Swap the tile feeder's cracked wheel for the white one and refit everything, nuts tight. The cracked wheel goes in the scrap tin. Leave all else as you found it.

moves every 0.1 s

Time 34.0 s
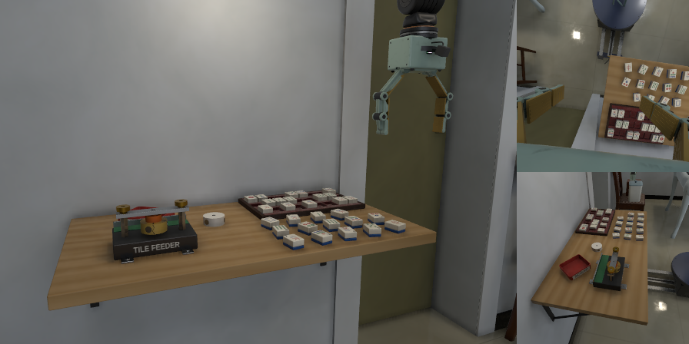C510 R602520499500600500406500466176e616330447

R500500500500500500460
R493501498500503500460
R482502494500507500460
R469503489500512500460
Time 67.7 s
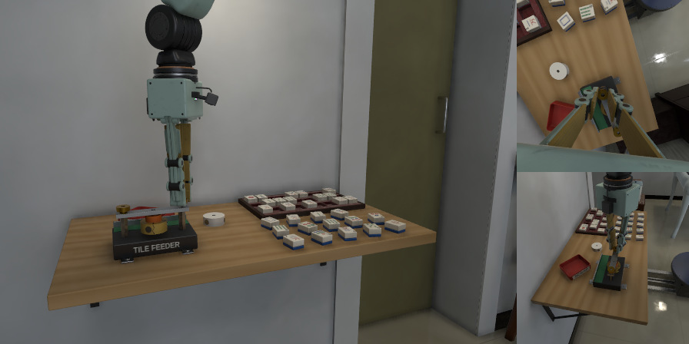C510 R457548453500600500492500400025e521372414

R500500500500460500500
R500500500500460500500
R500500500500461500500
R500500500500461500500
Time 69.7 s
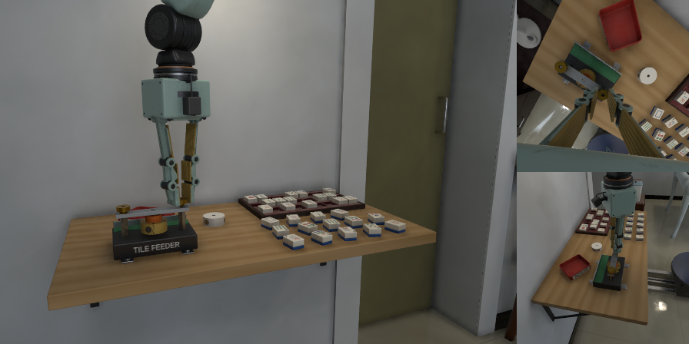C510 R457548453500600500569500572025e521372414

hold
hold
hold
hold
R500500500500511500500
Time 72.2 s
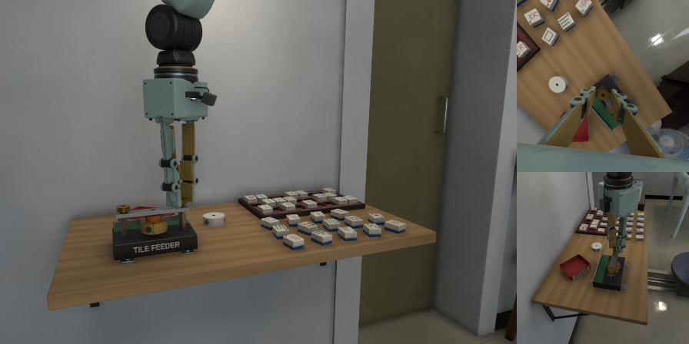C510 R457548453500600500449500414038e521372414

R500500500500540500500
R500500500500539500500
R500500500500539500500
R500500500500540500500
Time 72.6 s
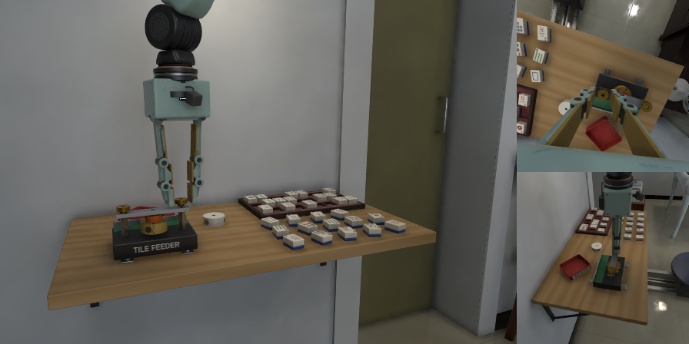C510 R457548453500600500409500458038e521372414

R500500500500539500500
R500500500500539500500
R500500500500540500500
R500500500500540500500
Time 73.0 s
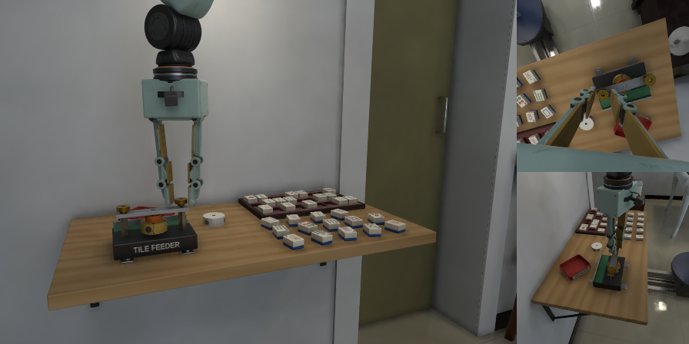C510 R457548453500600500401500517038e521372414

R500500500500539500500
R500500500500539500500
R500500500500532501481
R500500500500516501500
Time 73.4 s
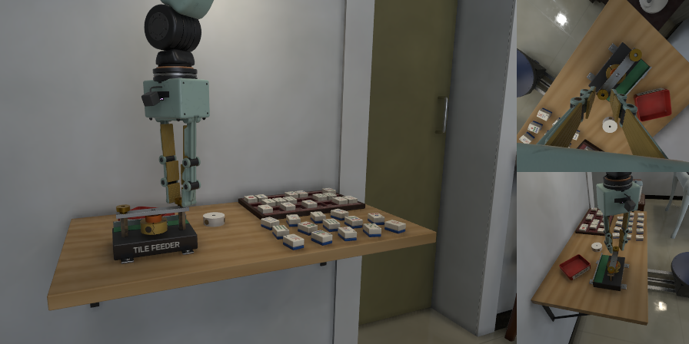C510 R457548453500600500426500567038e521372414

R500499500500504500500
hold
hold
hold
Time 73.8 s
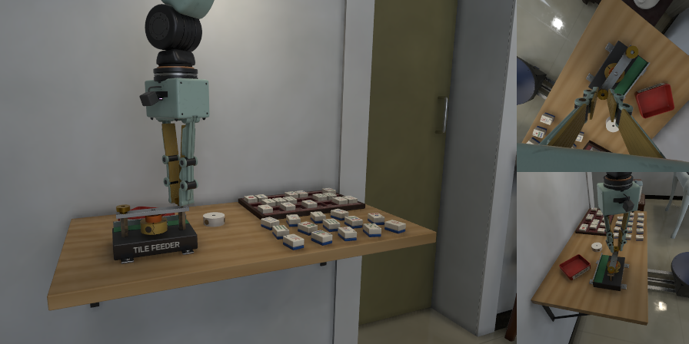C510 R457548453500600500428500570025e521372414

R500500500500492500493
R500500500500476500504
R500500500500464500500
R500500500500461500500
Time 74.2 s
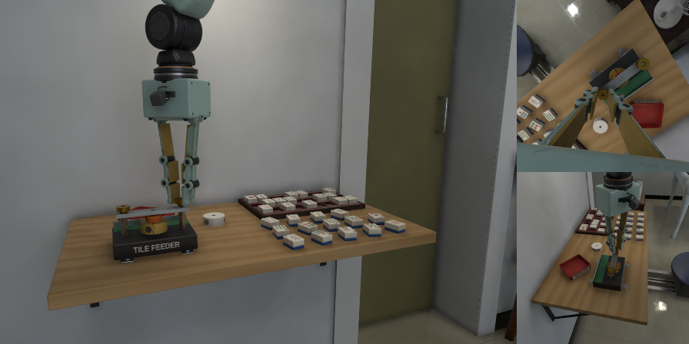C510 R457548453500600500407500537025e522372414

R500500500500461500500
R500500500500460500500
R500500500500461500500
R500500499500461500500
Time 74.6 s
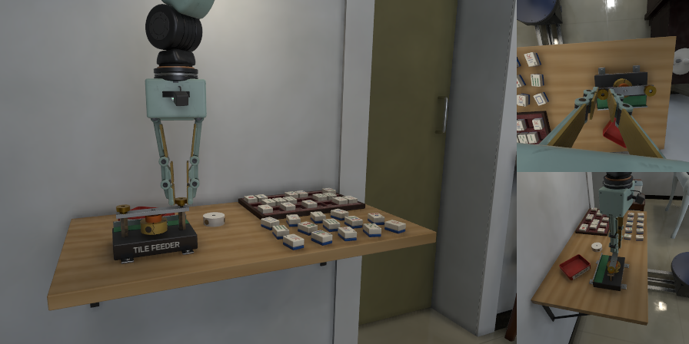C510 R457548453500600500402500478025e522372414

R500500500500460500500
R500500500500460500500
R500500500500461500500
R500500500500461500500
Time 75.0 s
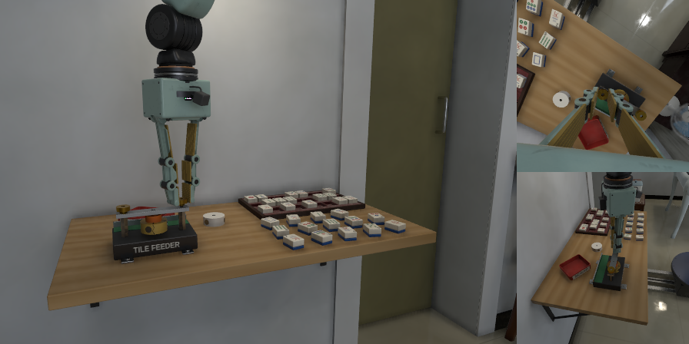C510 R457548453500600500432500427025e522372414

R500500500500460500500
R500500500500460500500
R500500500500460500500
R500500500500461500500
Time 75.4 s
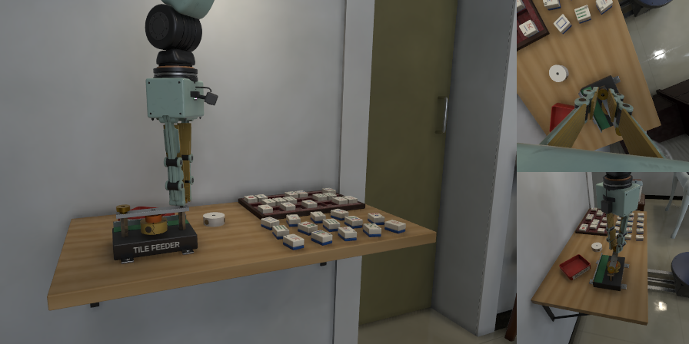C510 R457548453500600500486500401025e522372414

R501500500500461500500
R501500500500460500500
R501500500500460500500
R500500500501461500500
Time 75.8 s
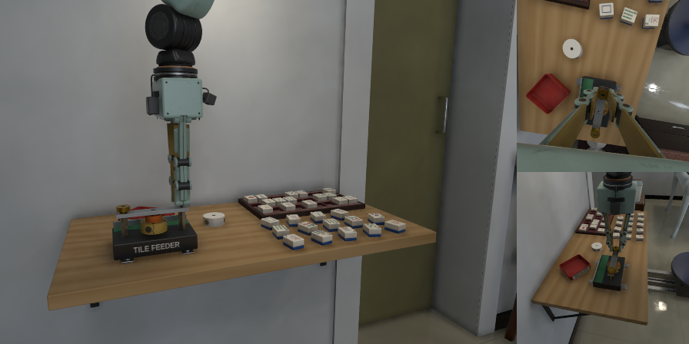C510 R457548453500600500545500411025e522372414

R500500500500461500500
R500500500500460500500
R501500500501460500500
R500500500501461500500
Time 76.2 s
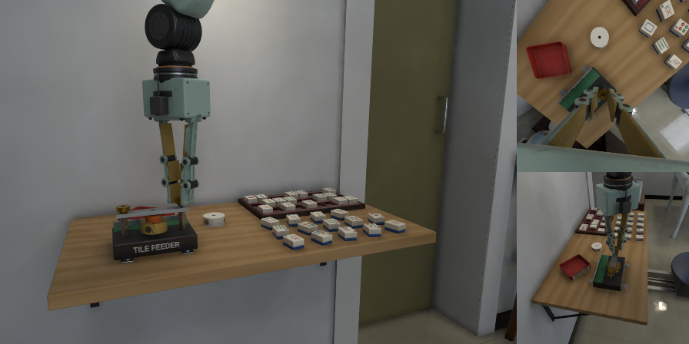C510 R457548453500600500588500452025e521372414

R500500500500461500500
R500500500500460500500
R500500501500460500500
R500500501500461500500
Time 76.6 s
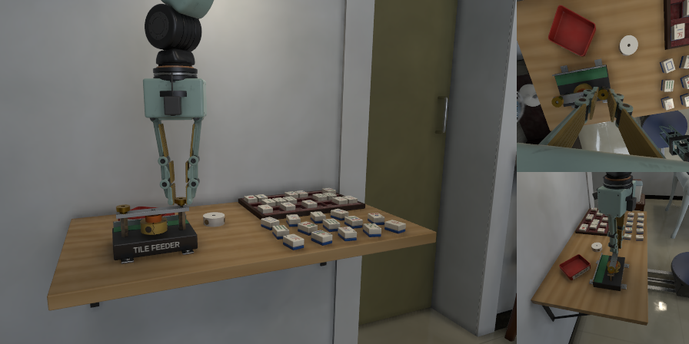C510 R457548453500600500599500510025e521372414

R500500500500461500500
R500500500500461500500
R500500500500460500500
R500499500500465500500
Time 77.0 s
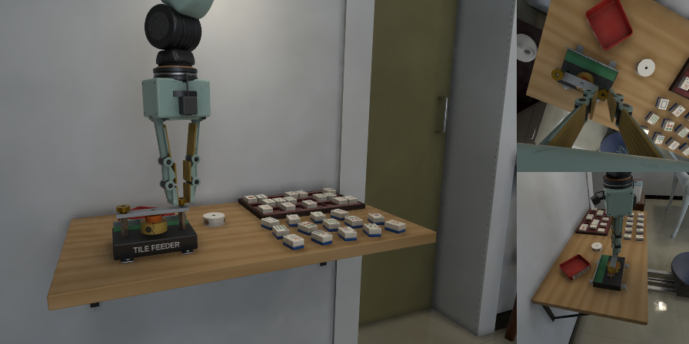C510 R457548453500600500576500564025e521372414

R500498500500480500500
R500497500
hold
hold
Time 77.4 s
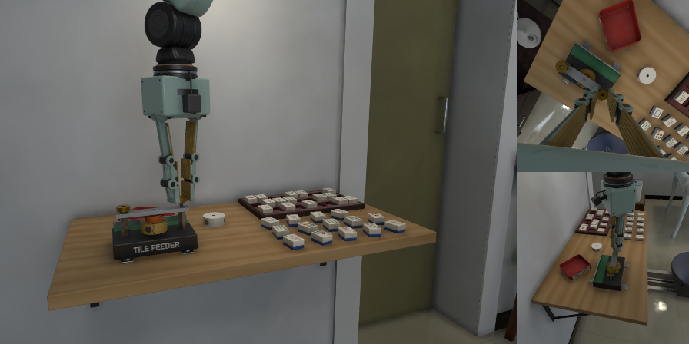C510 R457547453500600500569500572025e522372414

hold
R500498500
R500496500
R500493500
R500491500500502500500
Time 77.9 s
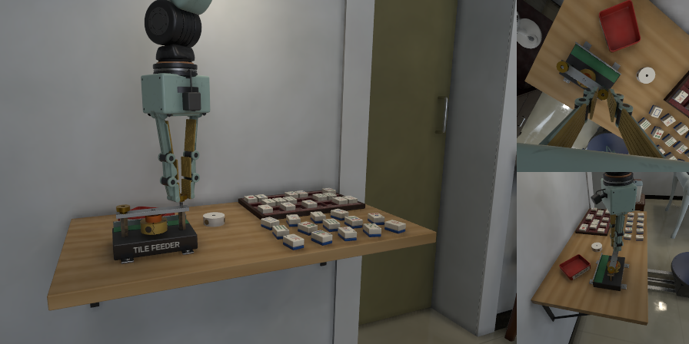C510 R457545453500600500569500572025e522371414

R502488501500513500500
R504486502500525500500
R509487503500533500500
R514490505500537500500
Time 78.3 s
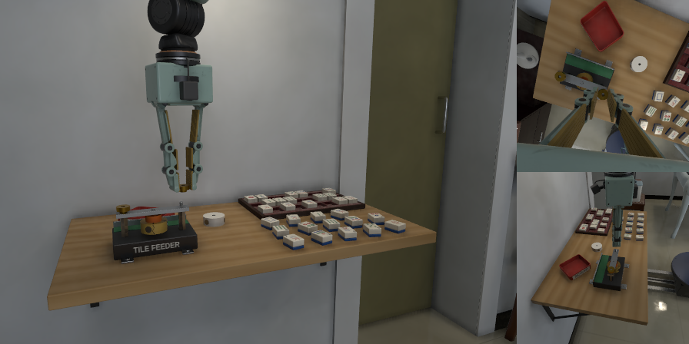C510 R459540453500600500589500546025e525366413

R520495508500539499500
R523499509499539499500
R523502509499539499500
R521505508500539499500
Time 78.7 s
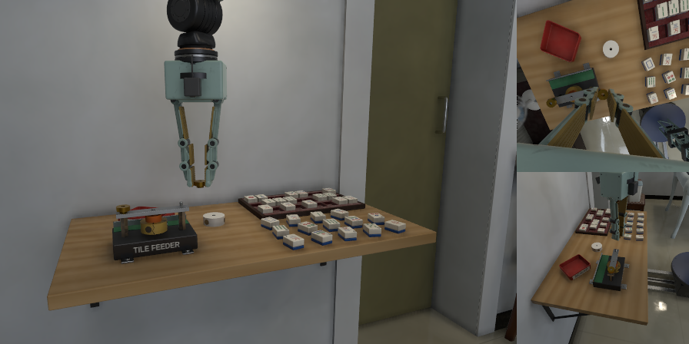C510 R468539457500600500599500488025e530362416

R516508506500539499500
R513512505500539499500
R509516503501539499500
R506520502501539499500
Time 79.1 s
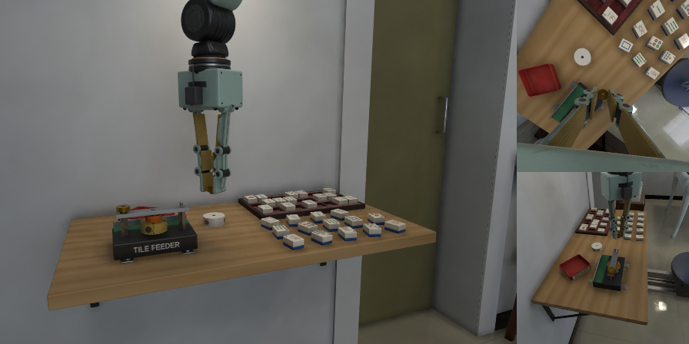C510 R474544459500600499575499434025e531364420

R503523501501539500500
R501525501500540500500
R500526500500539500500
R500525500501539500500
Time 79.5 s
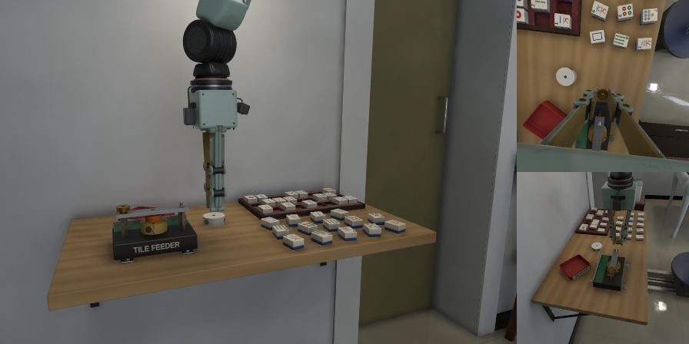C510 R475555459501600499525499403025e527372423

R500525500501539501500
R500524500501538501500
R500522500500532501500
R500517500500525500500
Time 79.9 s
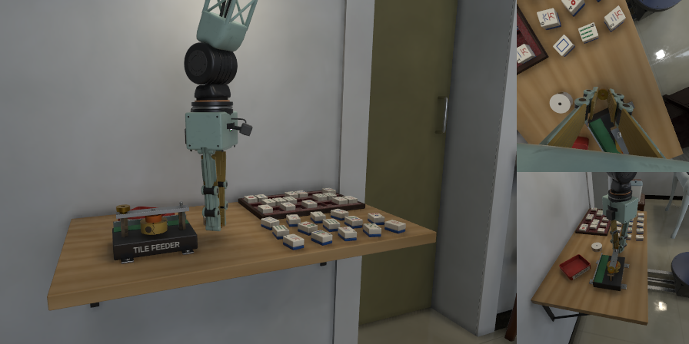C510 R475566459501600500470500405025e524379425

R500512500500514500500
R500510500
R500507500
R500504500
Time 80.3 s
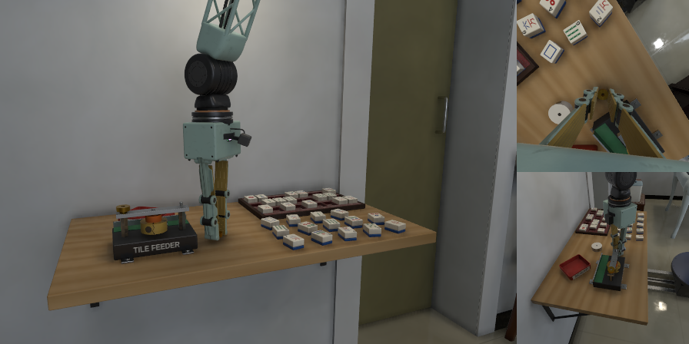C510 R475570459501600499458500409025e523383426

hold
R500501500
R500501500501501500500
hold
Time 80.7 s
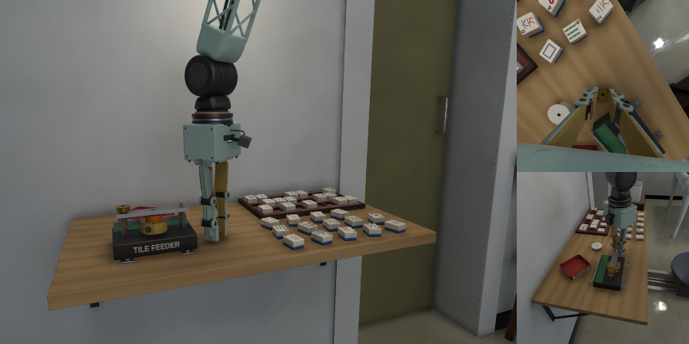C510 R475571459500600500458500409025e522383426

R500501499500500500500
hold
hold
R500501500500500500513
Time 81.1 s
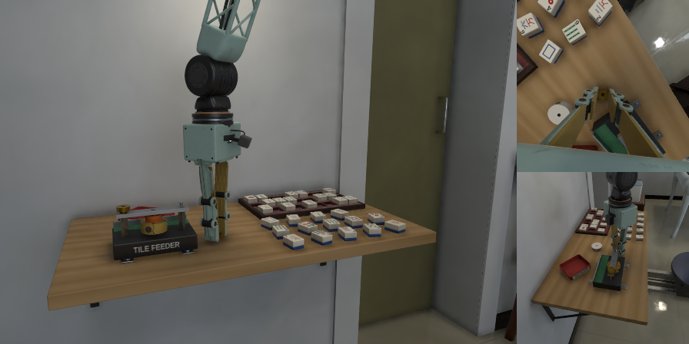C510 R475571459500600500458500409025e522383426

hold
hold
hold
hold
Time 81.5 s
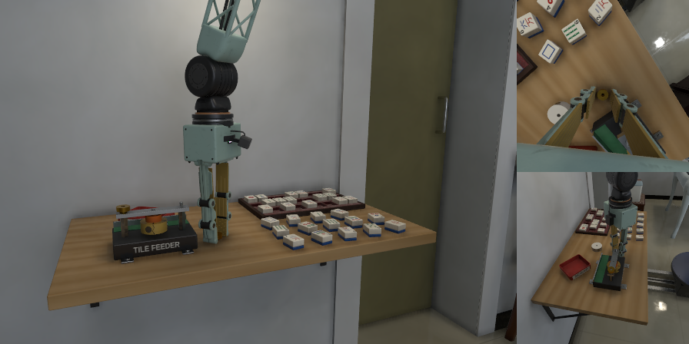C510 R475571459500600500458500409038e522383426

hold
R500497500
R500494500
R500491500
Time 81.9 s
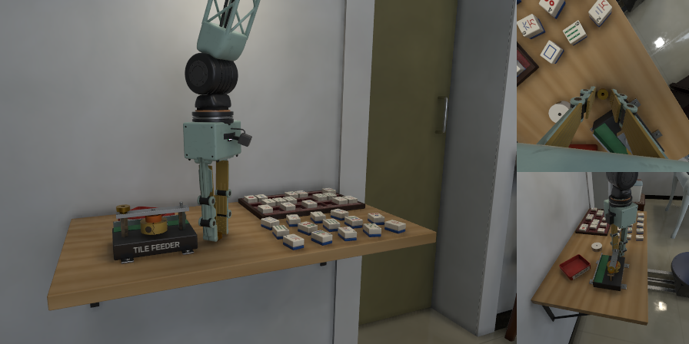C510 R475569459500600500458500409038e523382425

R500489500500502500500
R500481501500513500500
R500472500500525500500
R500465500499533500500
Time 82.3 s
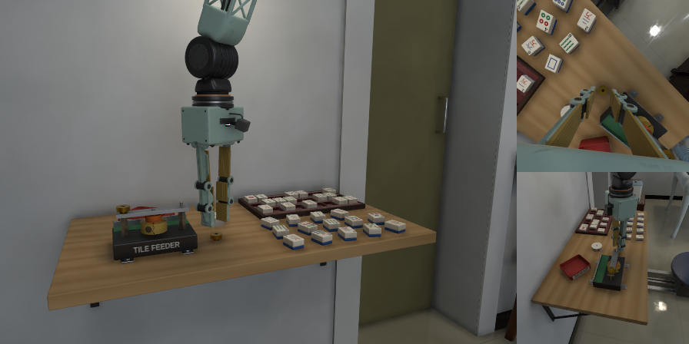C510 R475559459500600501436500423038e525376424

R500462500499538500500
R498463499499539499500
R495466498499539499500
R489473496500538499500
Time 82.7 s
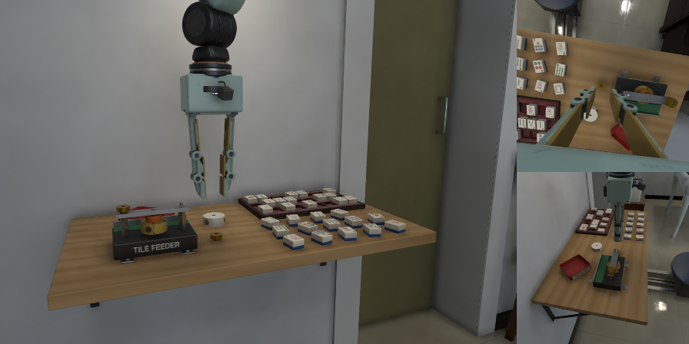C510 R474544459500600500404500472038e530364420

R483481494500538499500
R475489490500537500500
R470495489500536500500
R468498487499536500500
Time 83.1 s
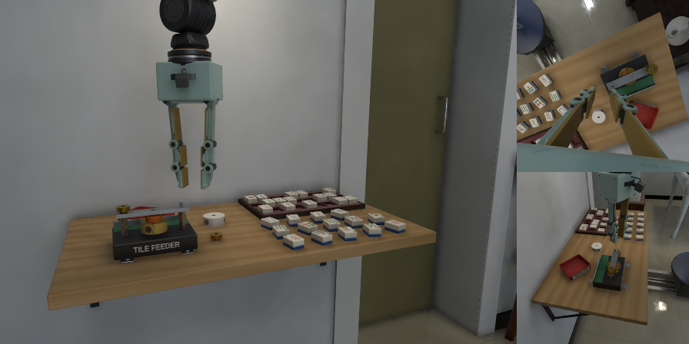C510 R463539455501600500404500528038e528364415

R466500487499536500500
R466500487500536501500
R466501487501535501500
R466499486501535501500
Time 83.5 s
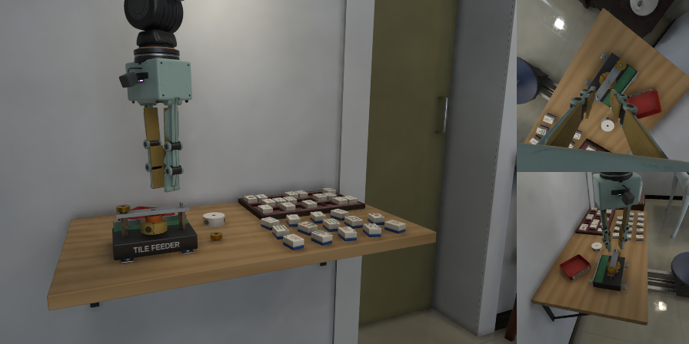C510 R448539449501600500432501573038e520370410

R466500486500536501500
R465501487500537502500
R465501487500537502500
R471503488500534501500
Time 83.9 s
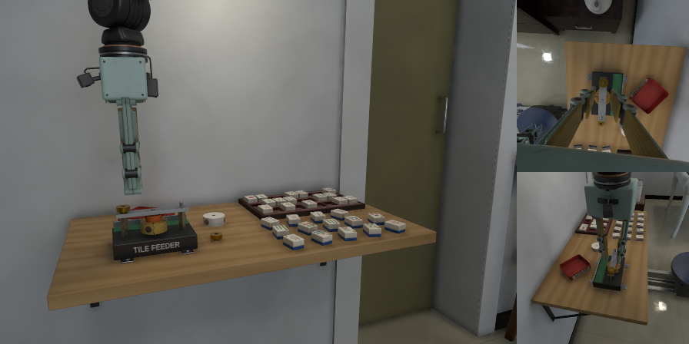C510 R432539444501600500481501598038e513377405

R481507493500527501500
R492509497500518502500
R498506499500509502500
hold
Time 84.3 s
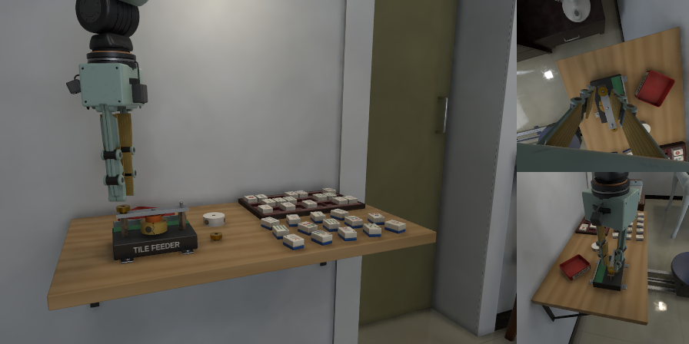C510 R429542442501600500505500600038e510382404

hold
hold
hold
hold
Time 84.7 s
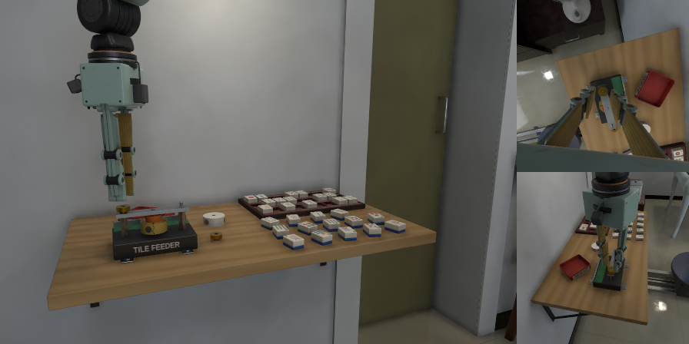C510 R429542443500600500504500600038e511382404

R500509500
R500517500
R500518500
R500511500
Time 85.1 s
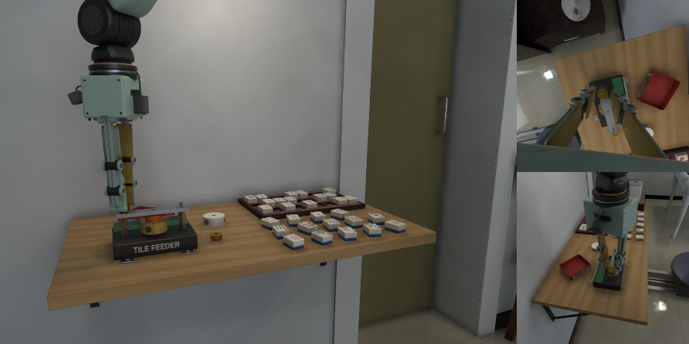C510 R429548443500600499504501600038e509385405

R500505500
R500503500
R500501500
R500500500500500500476
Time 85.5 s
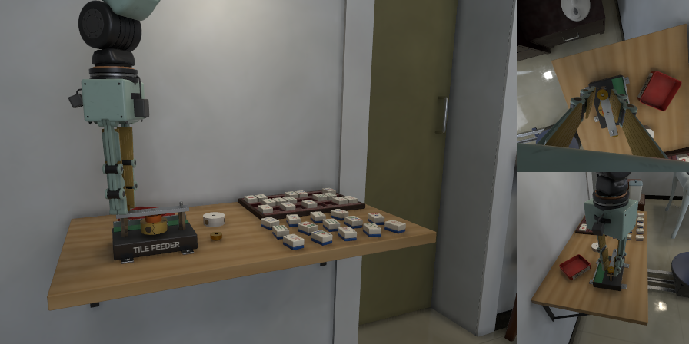C510 R429549443500600500504500600038e509386405

hold
R500500500
hold
hold
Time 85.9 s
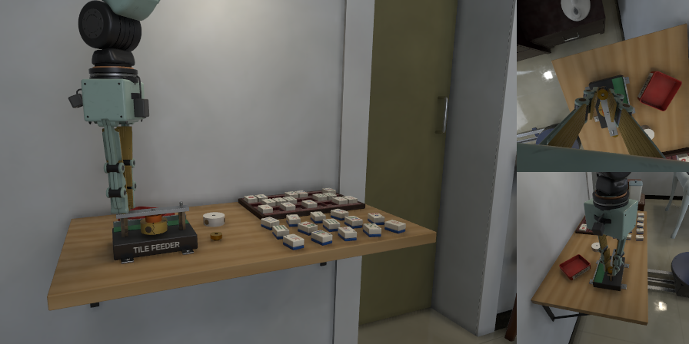C510 R429549442500600500504500600025e509386405

hold
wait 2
R500500500500483500500
R500500500500466500500
R500500500500459500500
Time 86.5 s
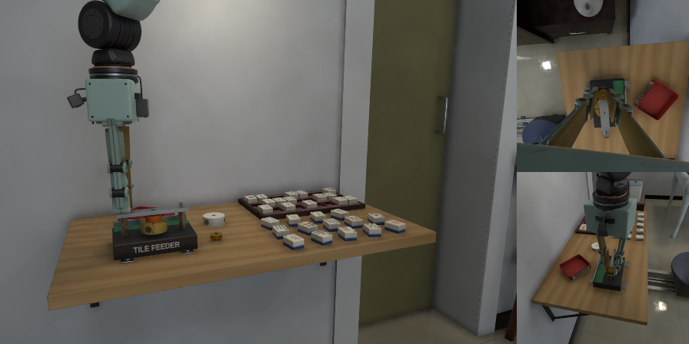C510 R429549443500600500479500598025e509386405

R500500500500459500500
R500500500500459500500
R500500500500460500500
R500500500500460500500
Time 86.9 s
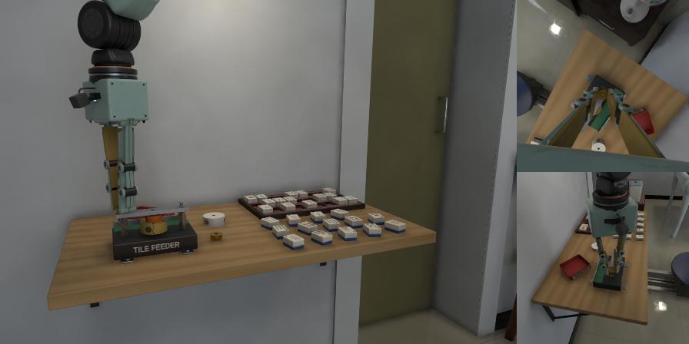C510 R429549443500600500426500567025e509386405

R500500500500459500500
R500500500500459500500
R500500500500459500500
R500500500500459500500
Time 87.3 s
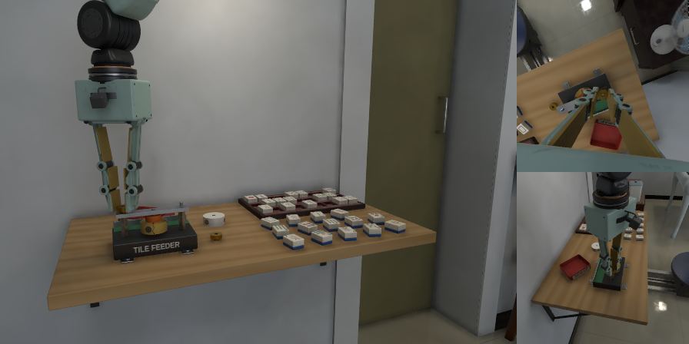C510 R429549443500600500401500511025e509386405

R500500500500460500500
R500500500500460500500
R500500500500459500500
R500500500500459500500
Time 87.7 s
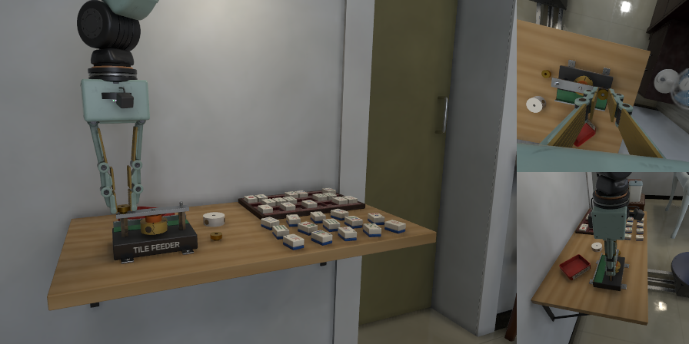C510 R429549443500600500413500451025e509386405

R500500500500459500500
R500500500500459500500
R500500500500459500500
R500500500500459500500
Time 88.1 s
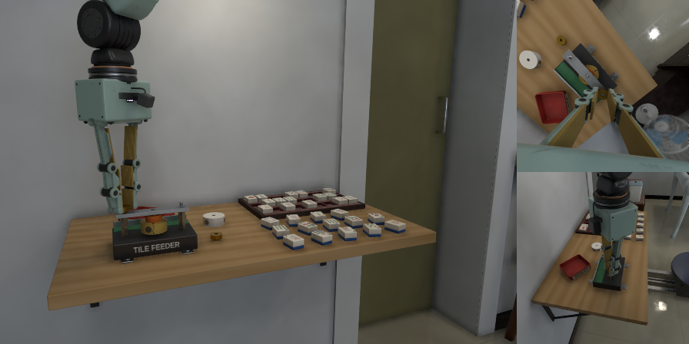C510 R429549442500600500457500409025e509386404

R501500500500459500500
R501500500500460500500
R501500500500460500500
R501500500500459500500
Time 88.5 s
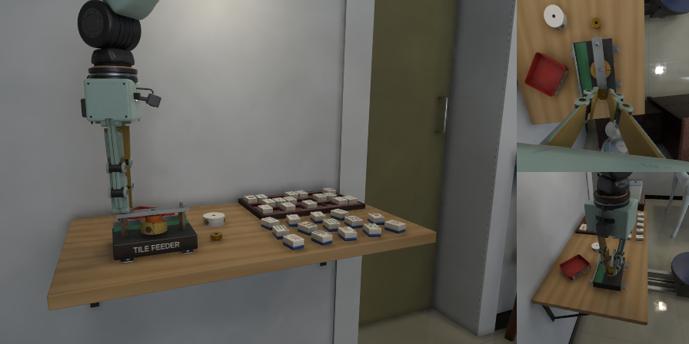C510 R429549442500600500518500402025e509386404

R501500500500459500500
R500500500500459500500
R500500500500459500500
R500500500500460500500
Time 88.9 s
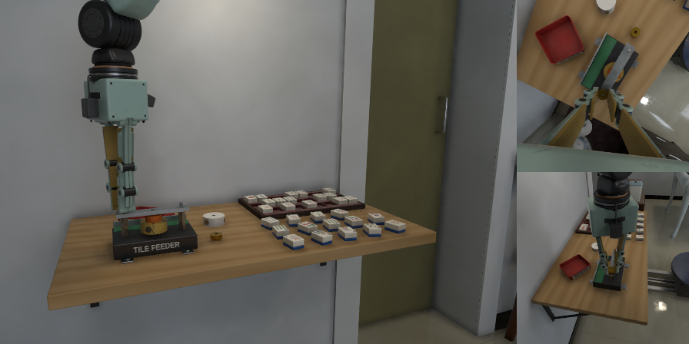C510 R429549442500600500572500431025e509386405

R500500501500459500500
R500500501500459500500
R500500500500459500500
R500500500500460500500
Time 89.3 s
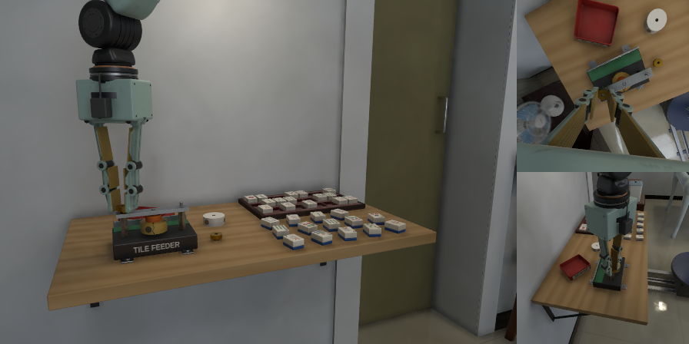C510 R429549442500600500599500486025e509386405

R500500500500460500500
R500500501500459500500
R500500501500459500500
R500500500500460500500
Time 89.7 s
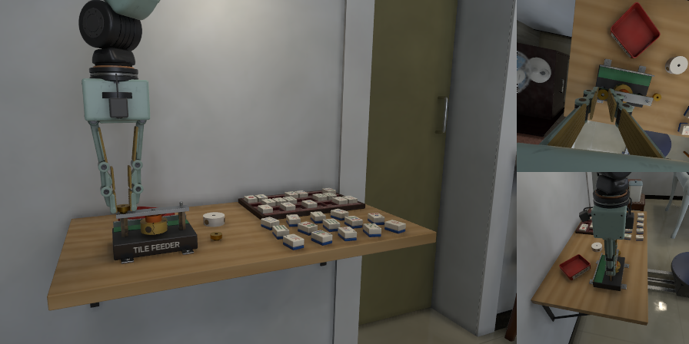C510 R429549442500600500589500546025e509386405

R500500500500460500500
R500500500500470500500
R500500500500487500500
R500500500500497500500
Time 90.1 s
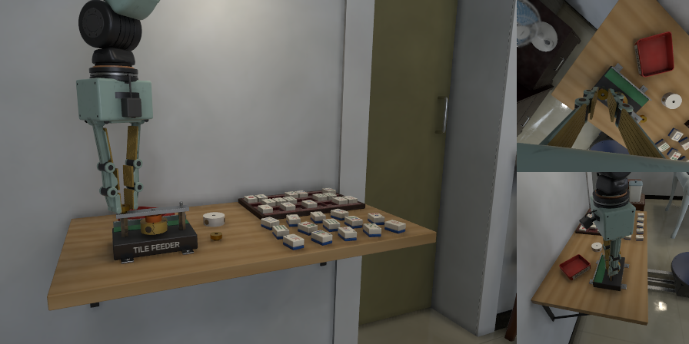C510 R429549442500600500562500578025e509386405

hold
R500500500500500500513
hold
hold
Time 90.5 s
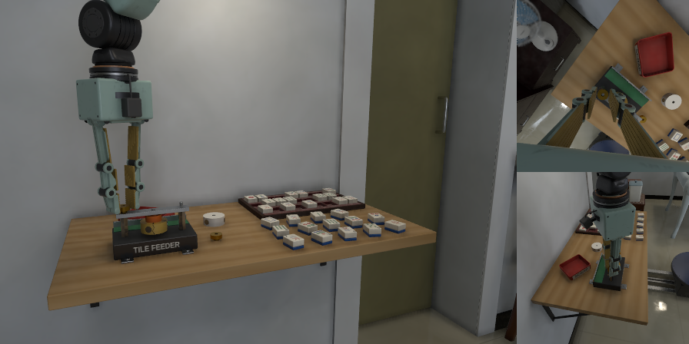C510 R429549442500600500562500579038e509386405

hold
hold
R500500500500511500500
R500500500500527500500
